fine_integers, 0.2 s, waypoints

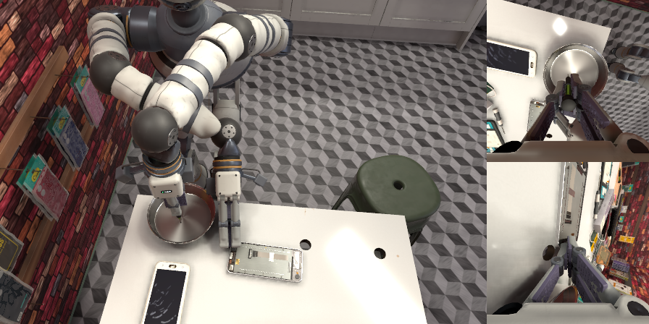R 579 156 23, 82 11 -55, 55 8 83, 0. L 548 43 103, 0 0 -100, -98 -21 -1, 10. Camera 891 196 745, -59 -3 -81, -8 100 2
57926,15603,2336,15278,17564,9371,0,54791,4262,10283,-24431,19679,-41,1016

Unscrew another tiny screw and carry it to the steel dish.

57922,15602,1937,15314,17634,9290,0,54845,4266,9928,-24437,19683,-37,28
